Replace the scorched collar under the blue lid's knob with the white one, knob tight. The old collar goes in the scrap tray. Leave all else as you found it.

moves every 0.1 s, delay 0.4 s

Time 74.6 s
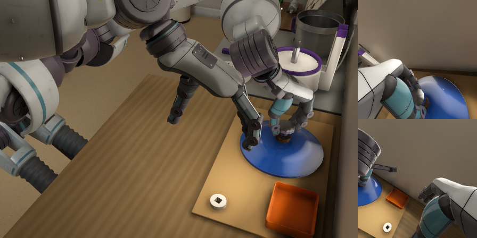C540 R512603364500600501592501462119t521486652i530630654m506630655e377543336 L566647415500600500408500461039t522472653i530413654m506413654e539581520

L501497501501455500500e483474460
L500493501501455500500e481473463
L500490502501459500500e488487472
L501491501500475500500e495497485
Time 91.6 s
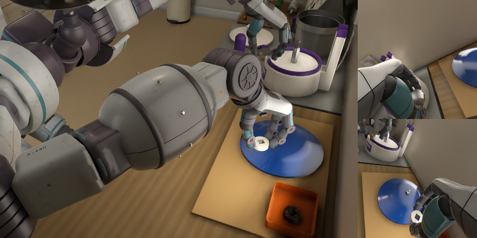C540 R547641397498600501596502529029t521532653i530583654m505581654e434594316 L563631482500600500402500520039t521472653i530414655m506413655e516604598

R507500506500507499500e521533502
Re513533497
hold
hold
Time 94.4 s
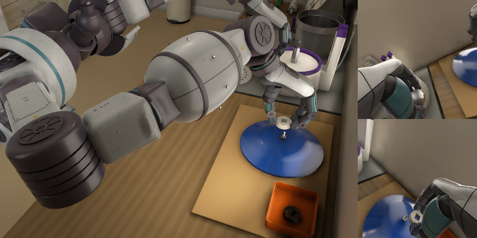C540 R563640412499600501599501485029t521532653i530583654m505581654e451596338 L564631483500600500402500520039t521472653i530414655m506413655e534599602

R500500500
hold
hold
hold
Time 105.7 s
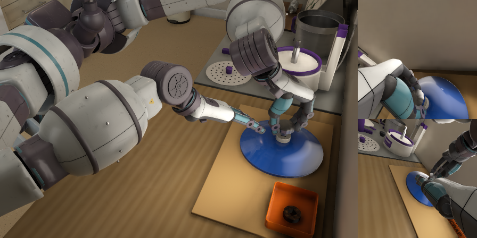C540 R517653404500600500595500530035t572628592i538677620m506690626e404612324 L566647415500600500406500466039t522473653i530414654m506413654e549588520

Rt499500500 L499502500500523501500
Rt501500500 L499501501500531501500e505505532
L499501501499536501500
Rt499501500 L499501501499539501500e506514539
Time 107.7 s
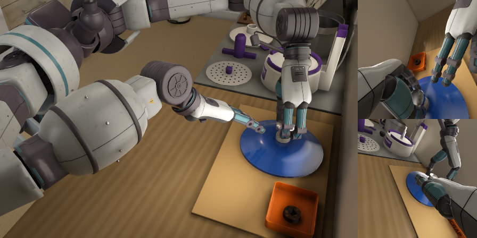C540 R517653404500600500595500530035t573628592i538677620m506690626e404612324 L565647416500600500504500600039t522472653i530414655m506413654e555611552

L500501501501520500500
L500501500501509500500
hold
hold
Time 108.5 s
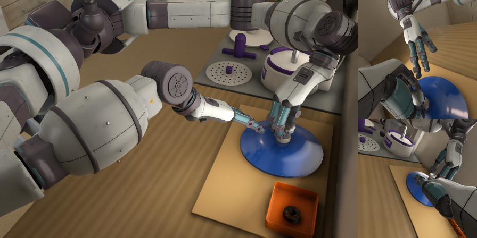C540 R517653405500600500595500530035t573628592i538677620m506690626e404613324 L565647417500600499574501567039t522473653i530414655m506413655e556620534

L503500500501498500500
L504500500500494500500t500500499i500499500m500499500
L503500500500488500500t500501500i500499500m500499500e500495513
L501500501500480499500t500505500i499496500m500495500
L500499501500472499500t500506500i499493499m500492499
L501499500499466500500i499493499m500494499e498487534
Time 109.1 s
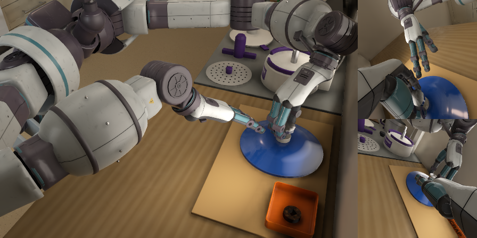C540 R517653404500600500595500530035t573628592i538677620m506690626e404613324 L566647417500600500573500568043t522475653i530412655m506411655e556620534

L500499499499461500500t500502500i500496499m500498500
L499499499499460500500i501500500
L498500499499460500500i500502500
L499499499499461500500e494472516
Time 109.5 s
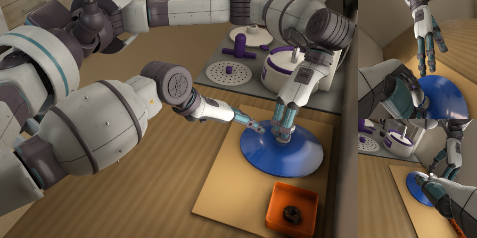C540 R517653404500600500595500530035t573628592i538677620m506690626e404612324 L566647417500600501551499586051t522478653i530407655m506406655e556618542

L500499499499462499500
L500499499499462499500
L499500499499462499500
L500499498499462499500e496477486
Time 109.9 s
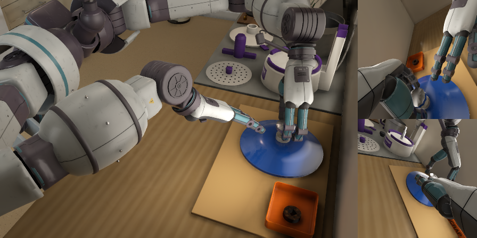C540 R517653405500600500595500530035t573628592i538677620m506690626e404612324 L566648416499600502495498600056t521480653i530404654m506404655e555609553

L500499498500461499500
L500499498500459500500e496478470
L500499499500456500500
L500499499501453499500e493478455
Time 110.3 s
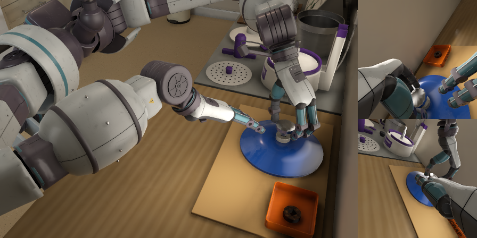C540 R517653405500600500595500530035t573628592i538677620m506690626e404612324 L566647416499600501442499582056t522480653i530404654m506404655e553599553

L501501499501450499500
L501500498501447499500e491489444
L501500499502446500500e487487442
L500499500502445500500e483484444
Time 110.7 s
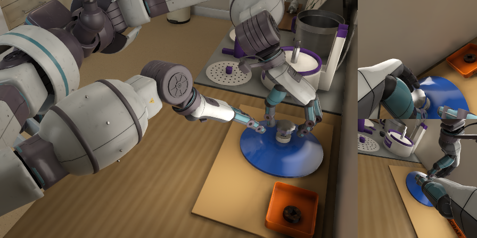C540 R517653404500600500595500530035t573628592i538677620m506690626e404612324 L567647416498600499409499541056t522480653i530404654m506404655e551590541

L500499500502444500500e480484446
L500499500502444499500e477482450
L500499501502449499500e479485459
L501498501501456500500e482488467
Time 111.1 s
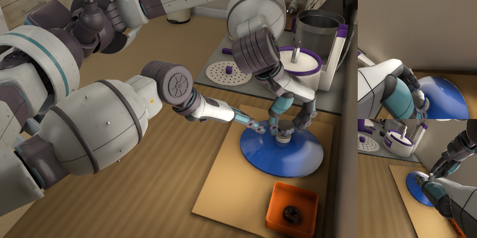C540 R517653404500600500595500530035t573628592i538677620m506690626e404612324 L567648416499600498405498467056t522480653i530404654m506404655e547584519

L501499500501472500500e487493479
L500499500501489500500
hold
hold
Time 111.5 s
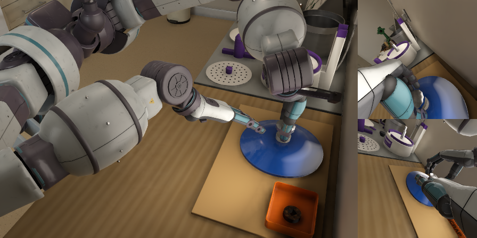C540 R517653404500600500595500530035t573628592i538677620m506690626e404612324 L567647416500600499468499405056t522480653i530404654m506404655e539578500

L498500499t500499500m500501500
L497501498t500496500i500504500m500505500
Lt500495500
Li500504500m500505500
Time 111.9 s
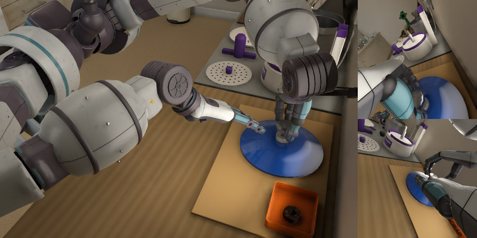C540 R517653404500600500595500530035t573628592i538677620m506690626e404613324 L568647416500600500493500400056t522480653i530404654m506404655e536576495

Lt500496500i500504500m500505500
Lt500497500i500504500m500505500
Lt500496500i500504500m500505500
Lt500501500i500499500m500501499
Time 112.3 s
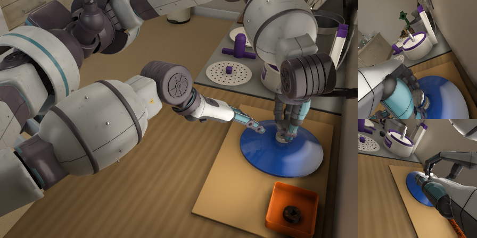C540 R517653404500600500595500530035t573628592i538677620m506690626e404613324 L567647416500600500492500400049t522477653i530407654m506408655e535576494

Lt500491498i500505499m500503498
Lt501480496i500511498m500507498
Lt502473493i500516496m500509497
Lt502475494
L500499500500501500500t502474493i500517496m501511497
L500499500500504500500
L500499500499511500500
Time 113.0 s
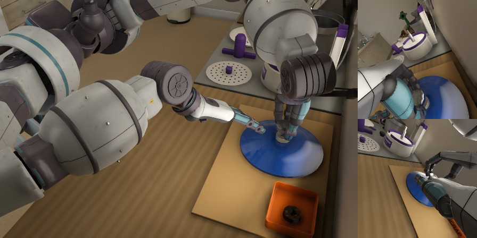C540 R517653404500600500595500530035t573628592i538677620m506690626e404613324 L567647416500600500492500400040t522472653i530412654m505412654e535576494

L500499500499519500500
L499499500500528500500t502477495i499515497m500510498e499486513
L499500499500535500500t501482496i499511498m500507498
L499500499500541499500t501481496i499512498m500508498
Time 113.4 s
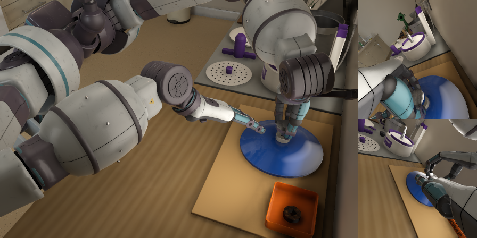C540 R517653404500600500595500530035t573628592i538677620m506690626e404613324 L567647416500600500488500401039t522472653i530412654m506413654e535576495

L499500499499545500500t501478495i500514497m501509497e505487535
L499500499499546500500t501475494i500516496m501510497e514502543
L499500500499546500500t501474493i500517495
L499500500499546500500e521522549
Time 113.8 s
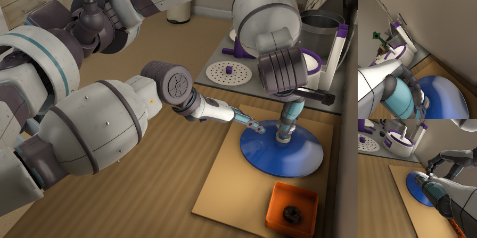C540 R517653404500600500595500530035t573628592i538677620m506690626e404612324 L567647416500600500445500416039t522472653i530412654m505413655e536571501

L499500500499545500500t502474493i499516496e524535551
L499500500499543501500e521537549
L499499500499540501500
L499499500499537500500
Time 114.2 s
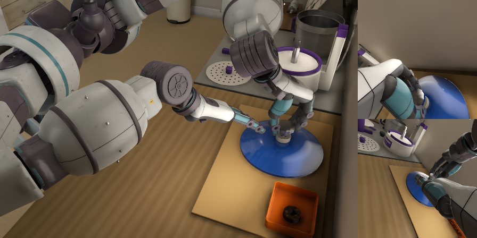C540 R517653405500600500595500530035t573628592i538677620m506690626e403612324 L566647415500600501404500471039t522472653i530413654m506413655e541571518

L499499500499535500500
L500499501499533501500e504516530
L500499500499531501500
L500499500499529501500
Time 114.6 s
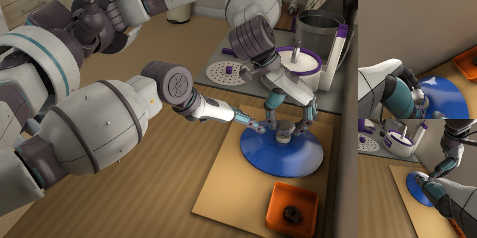C540 R517653405500600500595500530035t573628592i538677620m506690626e404613324 L566647415500600501404500527039t522472653i529412654m506413655e549584537

L500500500499529501500e503517516
L500500500500529501500
L500499501500530501500
L500499500500532501500
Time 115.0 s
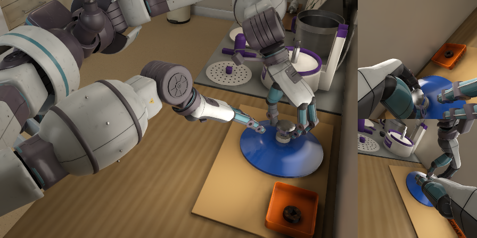C540 R517653405500600500595500530035t573628592i538677620m506690626e404612324 L565648416501600501432500574039t522472653i529412654m505413655e551591550

L500500501500533500500e505522496
L500500501500535500500
L500500500500537501500
L500500500501540501500e506525472
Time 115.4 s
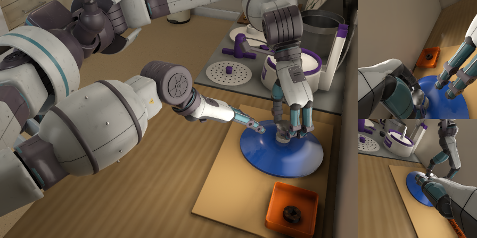C540 R517653404500600500595500530035t573628592i538677620m506690626e404613324 L565648416500600500471500596039t522472653i529412654m505413655e553599555

L500500501501543501500
L500500500501541501500e502513462
L500500500501535500500
L499500500501522500500t499474493
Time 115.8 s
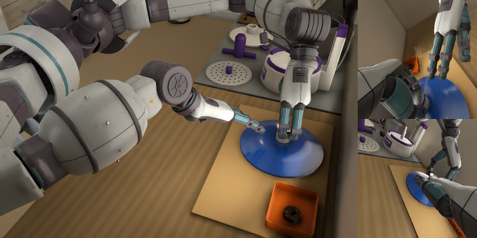C540 R517653404500600500595500530035t573628592i538677620m506690626e404612324 L565648416501600500525500597039t523472653i529412654m505413655e555610551

hold
Lt499477494i500515496
Lt500476494i500516496
Lt500474493
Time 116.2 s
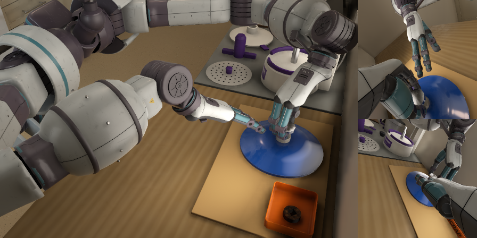C540 R517653404500600500595500530035t573628592i538677620m506690626e404612324 L566648416500600499572501570039t523472653i529412654m506413655e556617537

hold
Lt500485497i500509498m500506498
Lt500499500i500501500m500501500
L501500500t500501500i500499500m500499500
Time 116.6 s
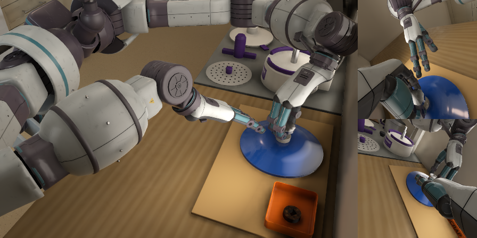C540 R517653405500600500595500530035t573628592i538677620m506690626e404612324 L566648416500600500574500567039t522472653i530413654m506413655e556617534

L502499501500499500500
L503499501500495500500t500500499i500499500m500499500
L502499501500488500500t500501500i500499500m500499500
L501500501500481500500t500504500i500496500m500496500e500493521
L500500501500473500500t500506500i499493500m500491499
L500500500500466500500i499493500
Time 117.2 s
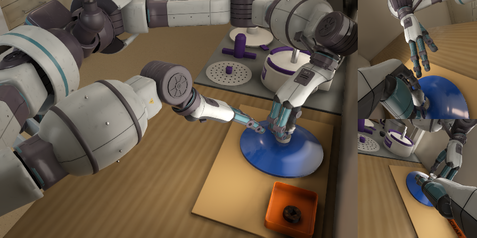C540 R517653404500600500595500530035t573628592i538677620m506690626e404612324 L566647416500600500574500568043t522474653i530411655m505412655e556617534

L500499500499462500500m501496499e496481533
L500499500499460500500t500501500i500501500m501500500
L499499499499461500500m500502500
L499500499499462500500e493470515
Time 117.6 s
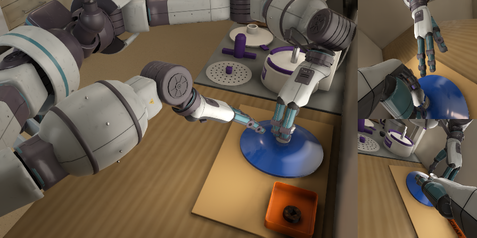C540 R517653404500600500595500530035t573628592i538677620m506690626e404612324 L566647417500600501552499585050t522477653i530406655m505407655e556615542

L500500499499462499500
L499500499499463499500
L499500499500463499500
L500500499500462500500e494473483
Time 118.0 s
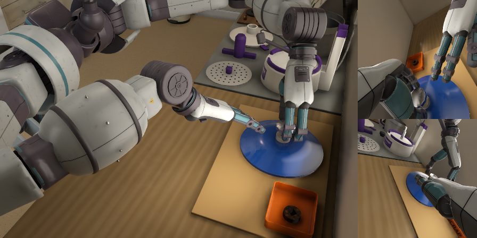C540 R517653405500600500595500530035t573628592i538677620m506690626e404612324 L566647416499600501497499600056t522480653i530403655m506403654e554606553

L501500499500461499500
L500500499500460499500
L501500499500457499500e494479462
L501500499501453500500e492478454
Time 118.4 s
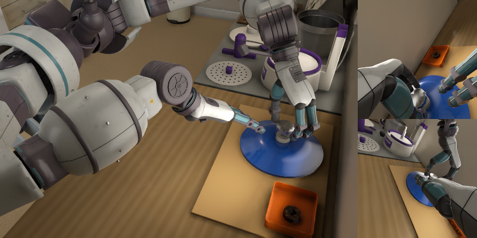C540 R517653405500600500595500530035t573628592i538677620m506690626e404612324 L566647416499600500451499587055t522480653i530404655m505404654e552594553

L501499499501450499500e490480447
L500501499502448499500
L501500500502446499500e489493442
L501501500502445500500
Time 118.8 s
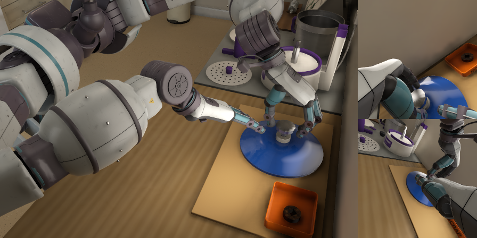C540 R517653404500600500595500530035t573628592i538677620m506690626e404612324 L566647416499600499411499545055t522480653i530404655m505404654e549584542

L501500500502444500500e488503447
L501501501502444500500e483495451
L500499501502448500500e480488457
L500498500501454500500e481488465
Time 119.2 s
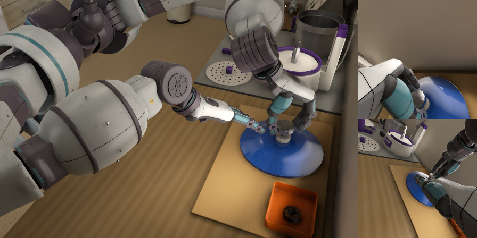C540 R517653404500600500595500530035t573628592i538677620m506690626e404612324 L567647416499600499408499462055t522480653i530404655m505404654e545579520

L500499500501468500500e487494476
L500499501501486500500
hold
hold
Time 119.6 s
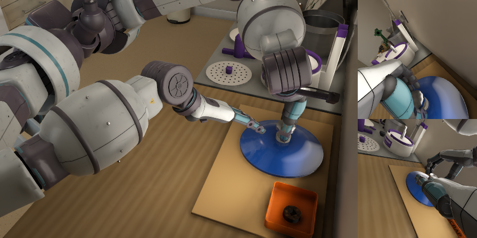C540 R517653404500600500595500530035t573628592i538677620m506690626e404612324 L568648416500600499464499407055t522480653i530404655m505404654e539578501

L500500500500500500500
L499500499t500497500i500504500m500504500
L497500498t500495500i500505500m500505500
Li500505500m500505500
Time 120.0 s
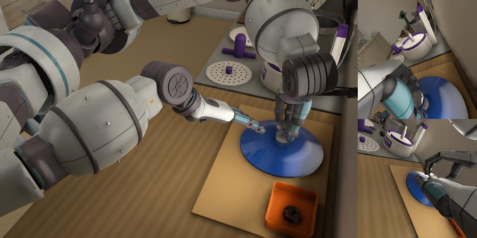C540 R517653404500600500595500530035t573628592i538677620m506690626e404612324 L568647416500600500492500400055t522480653i530404655m505404654e536576495

Lt499496500i500505500m500505500
Lt499497500i500505500m500505500
Lt500497500i500502500m500505500
Lt500501500m501500500
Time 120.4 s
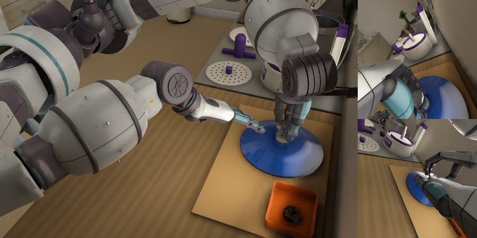C540 R517653404500600500595500530035t573628592i538677620m506690626e404612324 L567647416500600500493500400052t522479653i530406655m505406654e536576495

Lt501491499i500507499m500502499
Lt502481496i500513497m500505498
Lt502473493i500518495m500509497
Lt502475494
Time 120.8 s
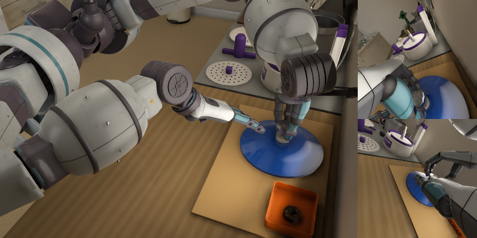C540 R517653405500600500595500530035t573628592i538677620m506690626e404612324 L567647416500600500492500400043t521475653i530411655m505412654e536576495

Lt502475493i500519495m501510497
L500500500500502500500t502475494
L500500500500504500500
L500500500500511500500
L500500500500519500500e499490508
L500500499500528500500
L500500499500535499500
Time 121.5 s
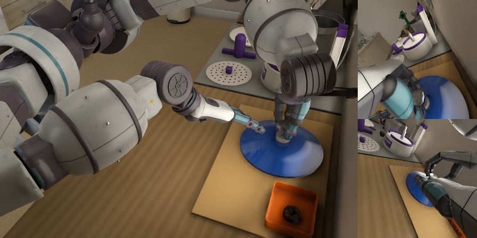C540 R517653404500600500595500530035t573628592i538677620m506690626e404612324 L567647416500600500491500400039t522472653i530413654m506413654e536576495

L500500499500541499500e502485528
L500500499500545500500
L499500499500546500500e514503543
L499500500499546500500
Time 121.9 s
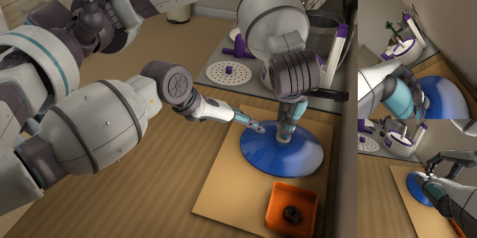C540 R517653404500600500595500530035t573628592i538677620m506690626e404612324 L567647416499600500465500406039t521472653i531413654m506413654e536573498

L499500500499545500500e520520550
L499500500499544500500t504474493e524535550
L499500500499543500500e521537548
L499500501499541500500
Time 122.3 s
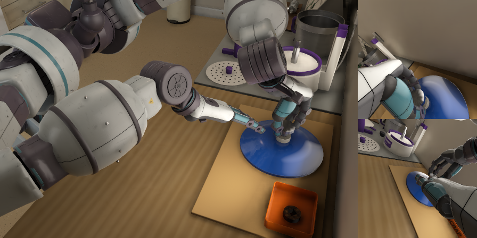C540 R517653404500600500595500530035t573628592i538677620m506690626e404612324 L566647415500600501415500447039t521472653i531413654m506413654e539570513

L499500500499538500500
L499500500499535500500
L500500500499532501500e504516529
L500500501499531501500
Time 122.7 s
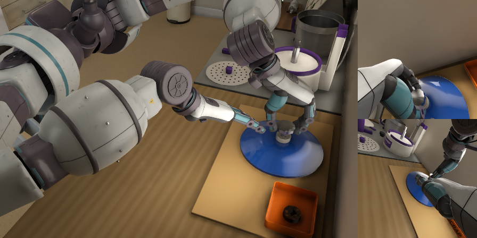C540 R517653404500600500595500530035t573628592i538677620m506690626e403612324 L566647415500600501400500504039t521472653i531413654m506413654e548582533

L499500501499530500500
L499500501500529500500e503516514
L500500500500529501500
L500500501499529501500
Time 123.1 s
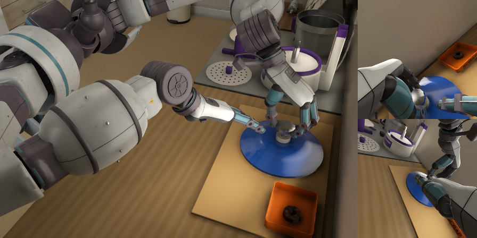C540 R517653405500600500595500530035t573628592i538677620m506690626e404612324 L566647415500600501421500561039t522472653i531413654m506413654e551590547

L500500501499531500500e504520505
L500500501500533500500
L500500501500535500500
L500500501500538501500
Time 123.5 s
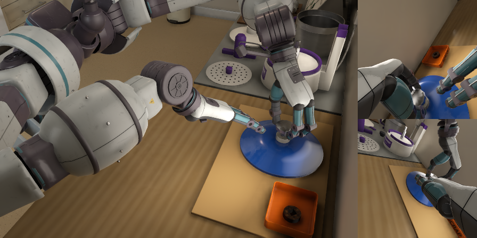C540 R517653404500600500595500530035t573628592i538677620m506690626e404612324 L566648416500600501455499589039t522472653i531413654m506413654e553597554

L500500501500541500500e505523475
L500500501501542500500
L500500501501540500500
L500500501500535500500e501509465
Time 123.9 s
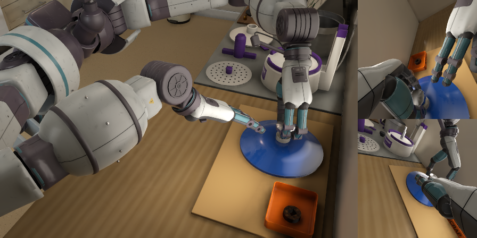C540 R517653404500600500595500530035t573628592i538677620m506690626e404612324 L565648416500600500503500600039t522472653i531413655m506413654e555607553

L500500501500522500500
hold
hold
hold
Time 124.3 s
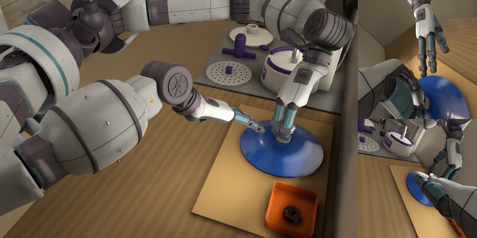C540 R517653404500600500595500530035t573628592i538677620m506690626e404612324 L566648416500600500554500584039t522472653i531413655m506413654e556616540

Lt502479495i499515496m500507498
Lt501492499i499506499m500503499
L501500501501498500500t500501500i500499500m500499500
L503499502501496500500
